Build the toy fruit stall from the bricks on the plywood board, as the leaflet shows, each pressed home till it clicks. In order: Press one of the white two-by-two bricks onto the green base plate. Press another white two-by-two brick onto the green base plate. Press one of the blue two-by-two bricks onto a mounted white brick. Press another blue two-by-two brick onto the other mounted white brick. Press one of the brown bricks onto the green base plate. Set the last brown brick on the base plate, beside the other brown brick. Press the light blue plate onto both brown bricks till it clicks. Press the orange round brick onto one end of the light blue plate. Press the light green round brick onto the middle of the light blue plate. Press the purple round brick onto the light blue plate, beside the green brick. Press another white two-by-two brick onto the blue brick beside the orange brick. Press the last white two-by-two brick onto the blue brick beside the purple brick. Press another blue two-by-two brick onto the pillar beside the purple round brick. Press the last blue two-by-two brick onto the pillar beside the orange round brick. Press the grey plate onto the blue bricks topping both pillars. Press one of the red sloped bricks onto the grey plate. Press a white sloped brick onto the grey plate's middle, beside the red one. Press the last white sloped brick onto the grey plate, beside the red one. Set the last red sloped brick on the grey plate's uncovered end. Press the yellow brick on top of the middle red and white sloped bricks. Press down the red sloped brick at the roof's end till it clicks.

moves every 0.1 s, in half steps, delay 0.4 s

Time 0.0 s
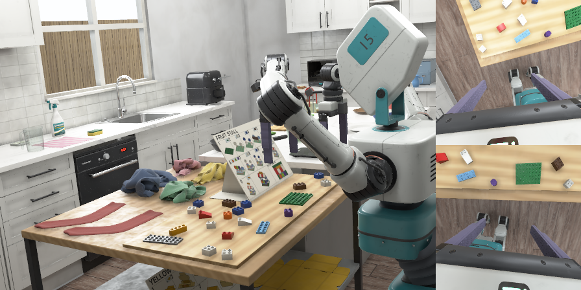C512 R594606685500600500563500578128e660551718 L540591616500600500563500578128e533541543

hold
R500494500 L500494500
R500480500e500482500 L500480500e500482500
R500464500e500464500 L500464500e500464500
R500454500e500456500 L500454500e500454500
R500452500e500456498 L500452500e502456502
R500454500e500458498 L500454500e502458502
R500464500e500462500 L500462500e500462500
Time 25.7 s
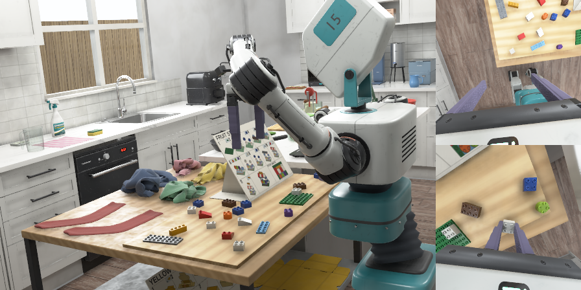C512 R602656771500600500593500538030e662579727 L517576603500600500553500585128e518526530

R425480422500468500500
R424494420498468500500
R422504420498468500500
R423514422498468500500
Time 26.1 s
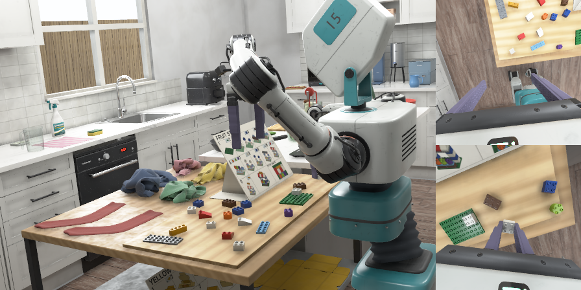C512 R589649758500600501584500555030e657575729 L517576603500600500553500585128e518526530

R425522422498468500500e426480508
R429532426498470502500
R436536435500472502500
R457536455500480502500
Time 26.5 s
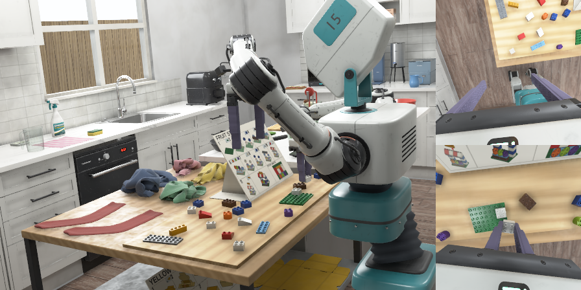C512 R572648740501600501568499573030e644571732 L517576603500600500553500585128e518526530

R477532476500488502500
R491522493
R498512498
hold
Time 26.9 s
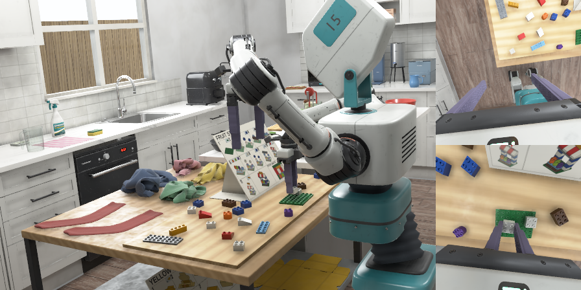C512 R558655725501600501550499587030e629570732 L517576603500600500553500585128e518526530

hold
hold
hold
hold
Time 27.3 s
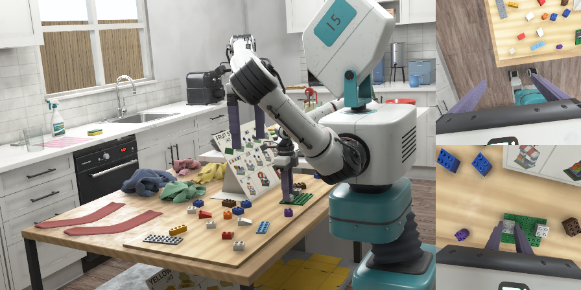C512 R556659723500600501547499588030e627571732 L517576603500600500553500585128e518526530

R498502502
R496502504
hold
R498504502
R500506500
R500510500
R502514500
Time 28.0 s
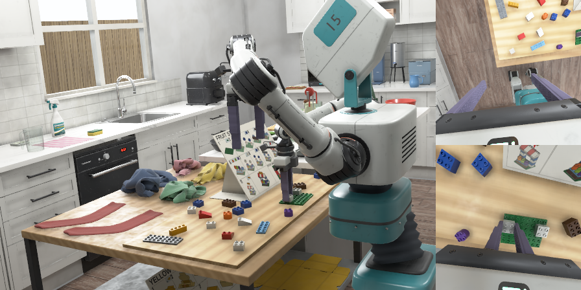C512 R555659724500600500547500588030e627571732 L517576603500600500553500585128e518526530

R502518500
R504522500
R504520500
R504512500
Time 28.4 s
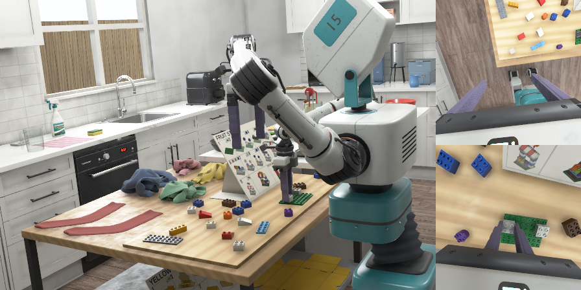C512 R555659724500600501547499588030e627571732 L517576602500600500553500585128e518526530

R504502498
hold
hold
R502500500
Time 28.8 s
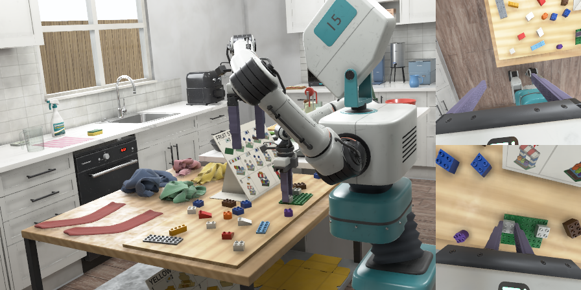C512 R555660724500600501547500588030e627571732 L517576602500600500553500585128e518526530

hold
R502500500500500498510
R500500500500500500507
hold
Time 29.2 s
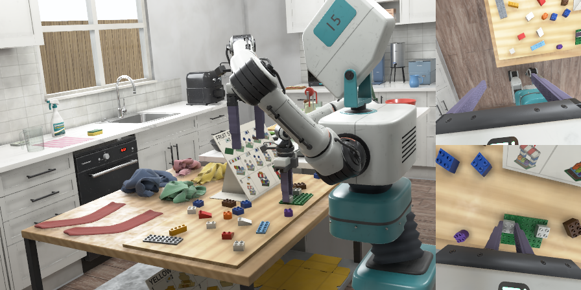C512 R556660723500600501547500588030e627571732 L517576603500600500553500585128e518526530

hold
R500498500
R500480500
R498460500
R481460492500506500500e483478496
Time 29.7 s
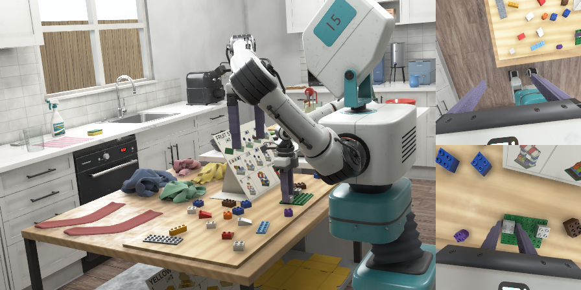C512 R556660723500600501547500588037e627571732 L517576603500600500553500585128e518526530

R460472484500512500503
R433480475500518500500
R416484467500524500505
R407488462500528500500
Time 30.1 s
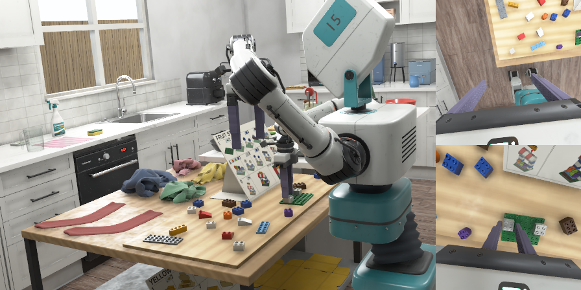C512 R554653723500600501549500587037e627569732 L517576603500600500553500585128e518526530

R405492461500528500500
R405498463500526500500e405496463
R405506463500526502500e406502456
R407516464500526502500e414514453
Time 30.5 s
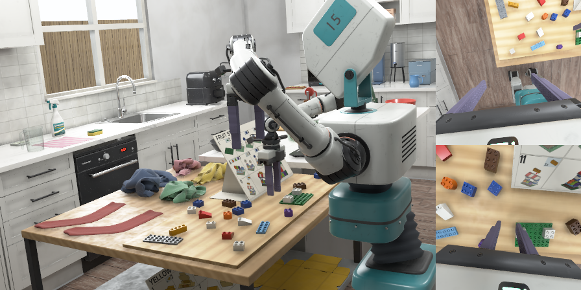C512 R537650716500600501563499578042e609566729 L517576603500600500553500585128e518526530

R414522466500524502500e420522451
R435522475500518502500
R460522486500512502500
R483514496500506502500
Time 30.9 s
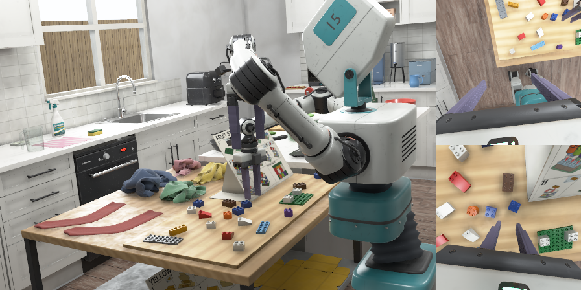C512 R517651708501600500577499563042e588567719 L517576603500600500553500585128e518526530

hold
hold
hold
hold
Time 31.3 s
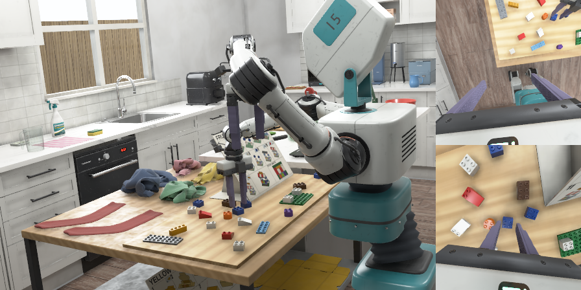C512 R507655704501600500583499555042e579571712 L517576603500600500553500585128e518526530

R498510502500496502505
R498522502500492502500
R500526502
R500522500
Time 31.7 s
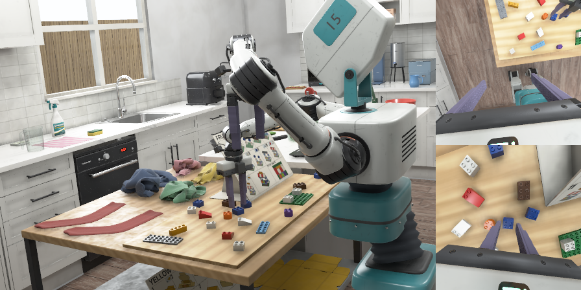C512 R507655704500600500583500555042e579571713 L517576603500600500553500585128e518526530

R500516500
R500510500
hold
R500502500
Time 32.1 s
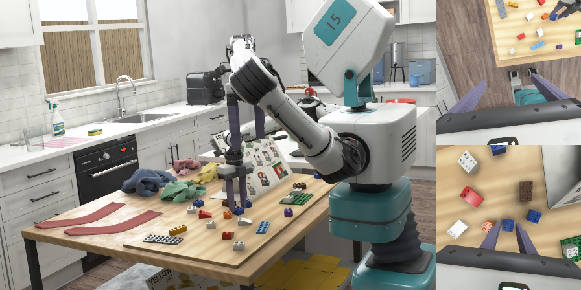C512 R507660704500600500581500558047e579573713 L517576603500600500553500585128e518526530

R500500500500500500472
R500500500
hold
hold
hold
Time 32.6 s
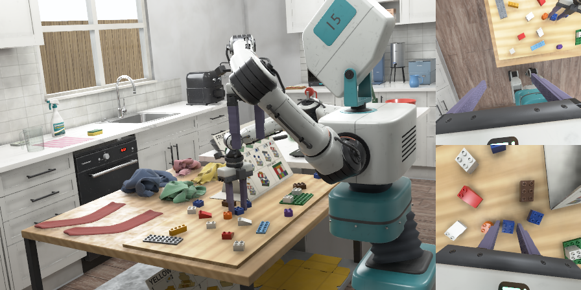C512 R507661704500600500581500558047e579574713 L517576603500600500553500585128e518526530

hold
hold
R500492500
R500482500
R500476500
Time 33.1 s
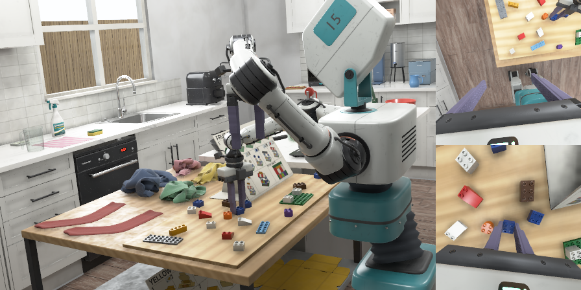C512 R507661704499600500581500558030e579574713 L517576603500600500553500585128e518526530

R500478500
R500486500
hold
hold
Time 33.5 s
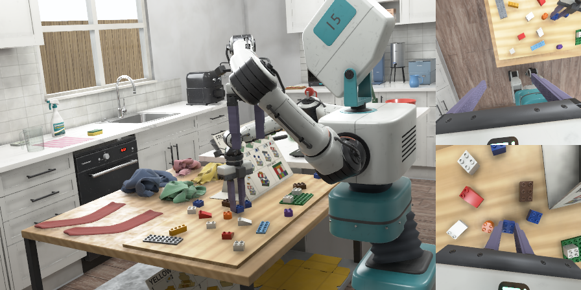C512 R507658704500600500581500558030e579572713 L517576603500600500553500585128e518526530

R519486506500494500500
R538474514500488500500
R551470520500486500500
R557476522500484498500
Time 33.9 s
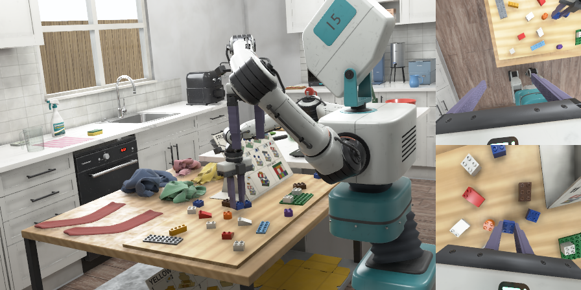C512 R507656705500600500581500558030e580572713 L517576603500600500553500585128e518526530

R557484524500484498500
R561492523500484498500
R574496528500482498500e568486531
R586498534500478498500
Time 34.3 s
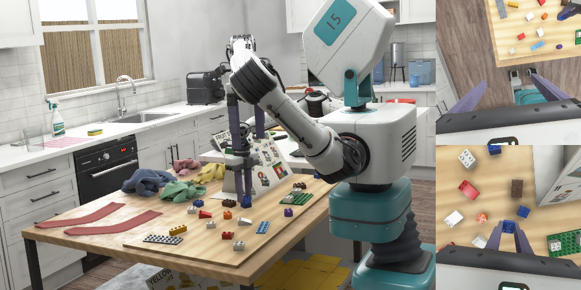C512 R517650708499600501575500566030e590567720 L517576603500600500553500585128e518526530

R593502536498476498500
R593504536498476498500
R589506536500478498500
R580510531500480498500
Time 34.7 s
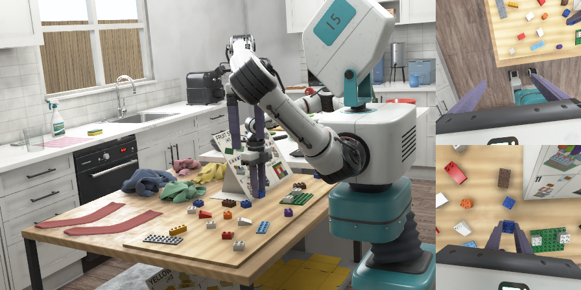C512 R532649715499600501565500576030e605565727 L517576603500600500553500585128e518526530

R555516522500486498500
R529518511500492498500
R511516505
R502510502502500500500
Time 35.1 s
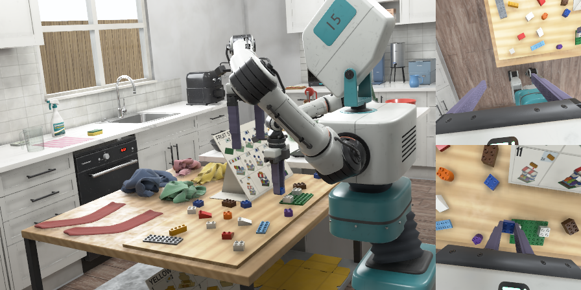C512 R551651722499600500551500586030e625568732 L517576603500600500553500585128e518526530

R500506500
hold
hold
hold
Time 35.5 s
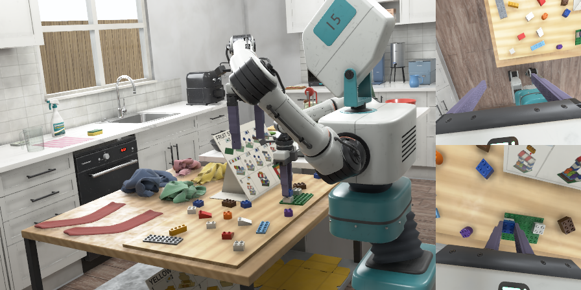C512 R555654724500600500547500588030e628569732 L517576603500600500553500585128e518526530

hold
R504504498
R506504495
R506504497
R504504498
R502506500
R502510500
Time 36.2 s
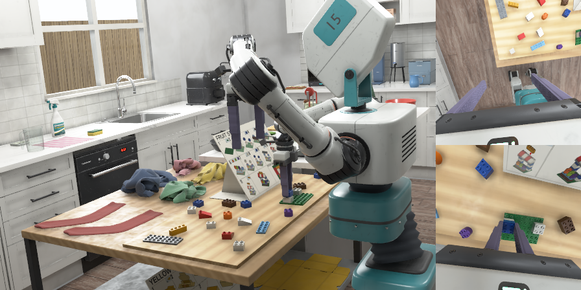C512 R556654723500600501547500588030e629569732 L517576603500600500553500585128e518526530

R502514500
R500518500
R500520500
R500520500
R500512500e496494498
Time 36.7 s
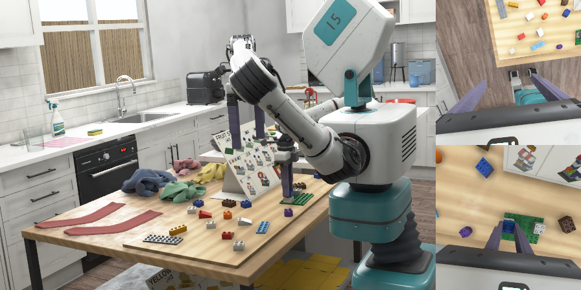C512 R556654723499600501547500588030e629570732 L517576602500600500553500585128e518526530

R500502500e498492498
R500500500
hold
hold
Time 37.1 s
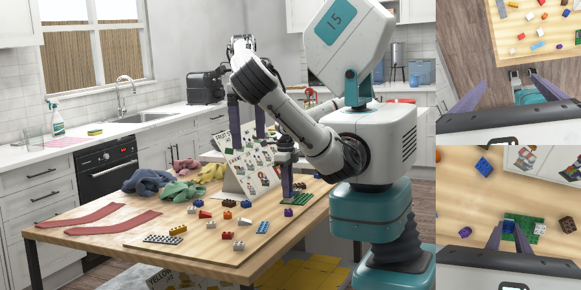C512 R556655723500600501547500588030e628569732 L517576602500600500553500585128e518526530

hold
R500500500500500500510
R500500500500500500507
hold
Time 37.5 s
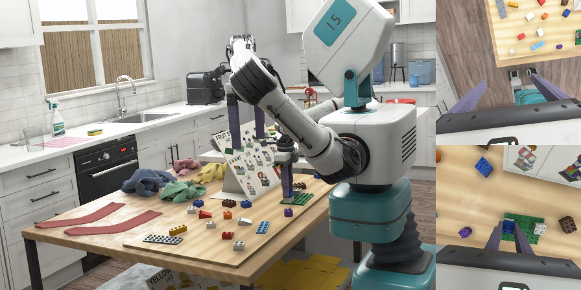C512 R556655723500600501548500588030e628569732 L517576603500600500553500585128e518526530

hold
R500496500
R500478500
R496462500
R480466500500508500500
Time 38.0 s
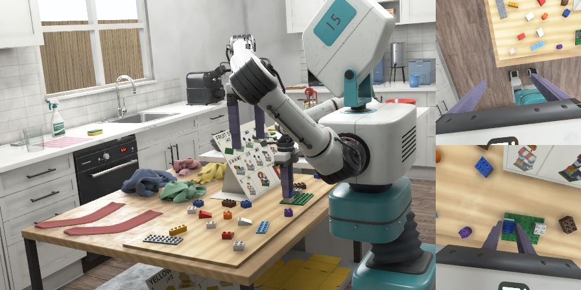C512 R556655723500600501548500588037e628569732 L517576603500600500553500585128e518526530

R460476499500518500506
R439488499500526500500
R427494498500532500508
R425500498500532500500
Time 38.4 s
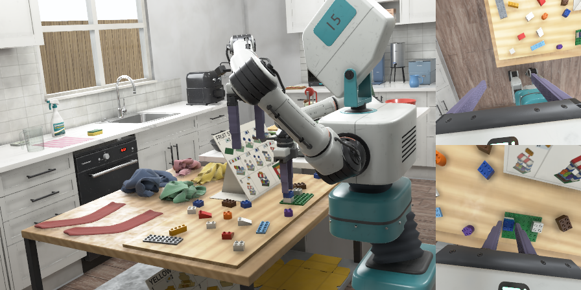C512 R554649723500600501550500587037e628567732 L517576603500600500553500585128e518526530

R427504498500532500500
R425510498500532502500e427500478
R423516497500534502500
R425522496500534502500
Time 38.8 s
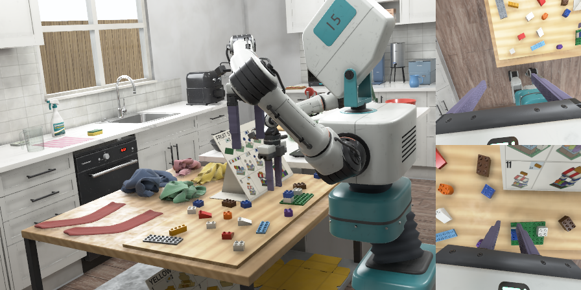C512 R540647723500600500567499574045e613565729 L517576603500600500553500585128e518526530

R429526498500532502503
R445526498500524502500
R466524498502516502500
R484514500502508502500
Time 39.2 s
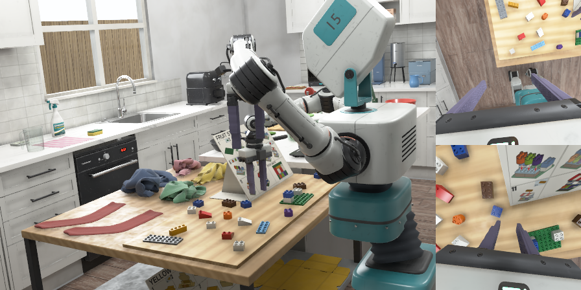C512 R523650722501600500584500554045e597567724 L517576603500600500553500585128e518526530

hold
R500500502
hold
hold
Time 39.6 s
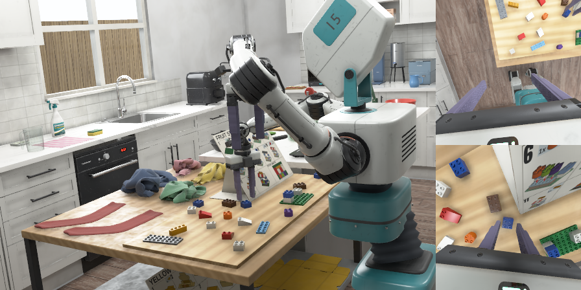C512 R515655722500600500591500542048e588571719 L517576603500600500553500585128e518526530

hold
R500510500
R500520500500498498500
R500524500
R500522500
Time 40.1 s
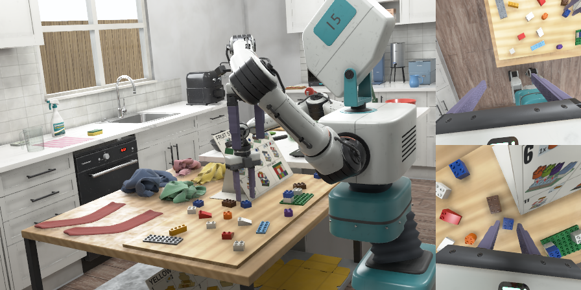C512 R515655722500600500590500543048e588571720 L517576603500600500553500585128e518526530

R500516500
R500510500
R500506500
hold
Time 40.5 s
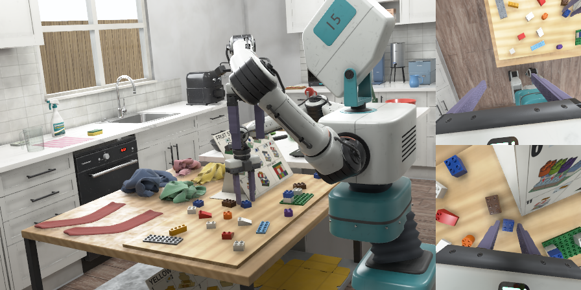C512 R515659722501600500590499543048e587573719 L517576603500600500553500585128e518526530

hold
R500500500498500502471
hold
R500500500500500500500
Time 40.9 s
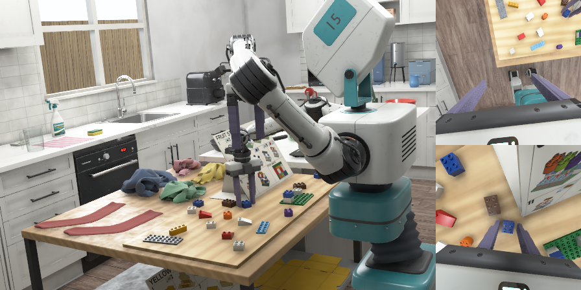C512 R515661722501600500590499543048e587574719 L517576603500600500553500585128e518526530

hold
hold
hold
R500498500
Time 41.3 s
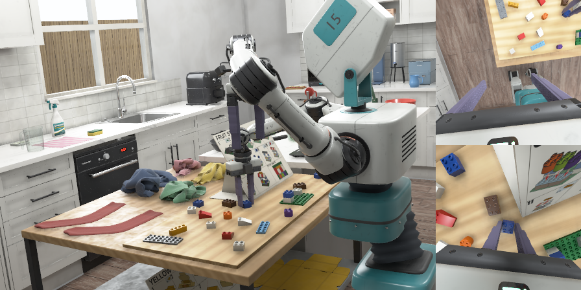C512 R515661722500600500590500543030e588574720 L517576603500600500553500585128e518526530

R500490500
R500482500
R500478500
R500478500
R500486500
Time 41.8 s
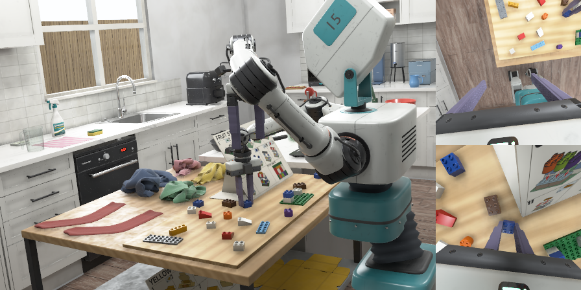C512 R515660722500600500590500543030e588574720 L517576603500600500553500585128e518526530

hold
R500500500
hold
R504498500500502500500
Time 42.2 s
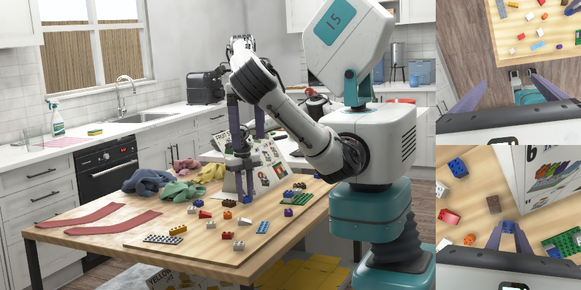C512 R515656722500600500590500543030e588572720 L517576603500600500553500585128e518526530

R517488504500510500500
R532478512500518500500
R549472521500528500500e549472523
R563472527500534500500e559468525
R570474528498536498500e567480527
R572480528498536498500e569488524
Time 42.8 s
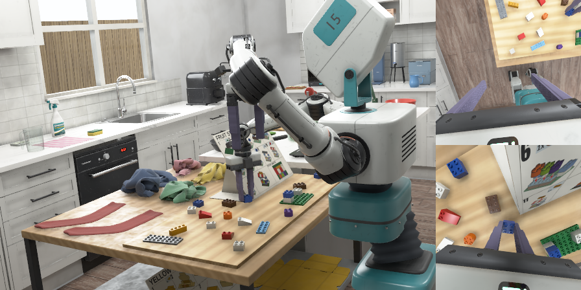C512 R517654723500600500592500539030e592570722 L517576603500600500553500585128e518526530

R572488530500536498500e571490520
R574494532500536498500e571494518
R574500532500536498500
R574506532500536498500
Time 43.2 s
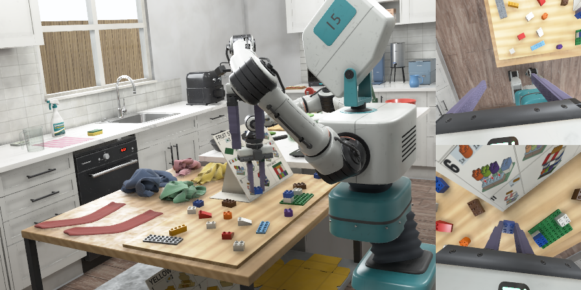C512 R531648728500600500599500514030e607565727 L517576603500600500553500585128e518526530

R572508532500538500500
R572510532500538500500
R570512532500536498500
R566514531500532498500
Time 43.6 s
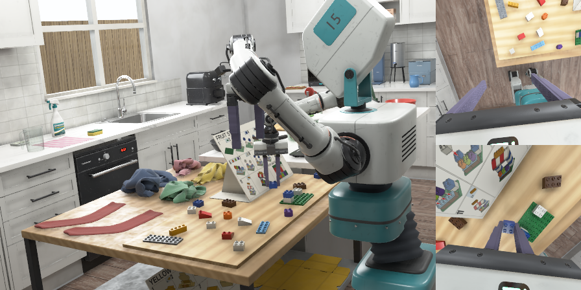C512 R547648735500600500599500487030e622565731 L517576603500600500553500585128e518526530

R547518521500522498500e542526501
R525520511500514500500e520522502
R511518505e508506499
R502510502
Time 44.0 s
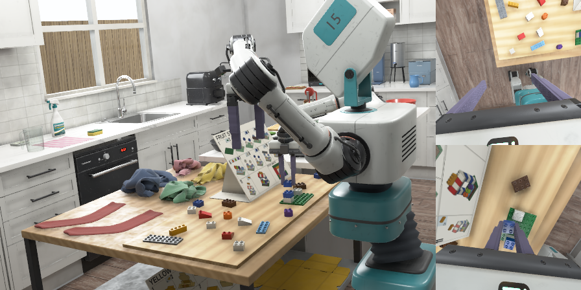C512 R562650742500600500592500460030e637568732 L517576603500600500553500585128e518526530

hold
hold
hold
hold
